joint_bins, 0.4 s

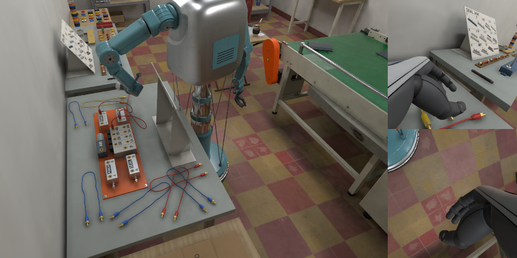R joints -14 16 -6 32 2 -23 4, -21 -416 604, -68 -22 -70, 73 -11 -67, 25, tips 15 27 124, 21 67 125, 4 67 126. L joints 37 67 -117 101 120 68 28, 323 359 902, 64 -50 -59, -66 -75 -8, 14, tips 15 -26 124, 15 -67 125, 7 -43 74. Torso joints 471. Base. Camera -1022 913 1795, 57 -48 -67, -63 -78 2

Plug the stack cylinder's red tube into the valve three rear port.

128 128 128 128 128 128 128 67 128 128 128 128 128 128 128 128 128 118 82 140 73 134 125 137 37 128 128 128 128 128 128 128 128 128 128 128 128 128
